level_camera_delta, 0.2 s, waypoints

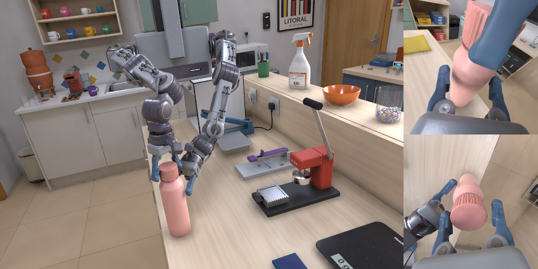R -145 383 648, -3 100 -3, -64 -5 -76, 72. L -131 457 665, -46 32 -83, -88 0 48, 72. Base. Camera 605, -5 40 91, 99 12 0

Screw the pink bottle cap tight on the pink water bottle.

R482454488499500498500 L519483533500500500500 B500500500
